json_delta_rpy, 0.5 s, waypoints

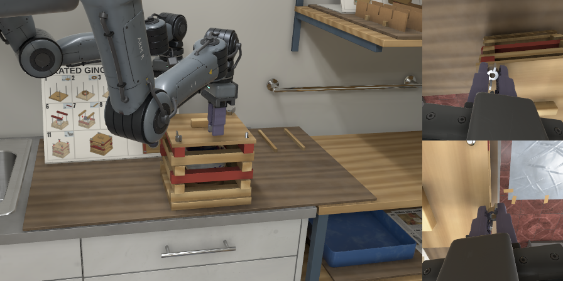R 478 -85 233, -1 1 -100, -42 -91 0, 15. L 538 142 234, 0 0 -100, 64 -77 0, 16. Base. Camera -399 -853 680, 69 62 -38, 68 -73 4

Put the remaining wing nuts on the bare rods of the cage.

{"right": {"position": {"x": 109.5, "y": -30.8, "z": 0.6}, "rotation": {"roll": -0.4, "pitch": -0.5, "yaw": 20.2}, "grip": 0.00}, "left": {"position": {"x": 0.2, "y": 0.0, "z": 0.1}, "rotation": {"roll": -0.3, "pitch": 0.4, "yaw": 0.4}, "grip": 0.00}, "base": {"forward": -0.2, "left": 0.1, "turn_left": 0.0}}
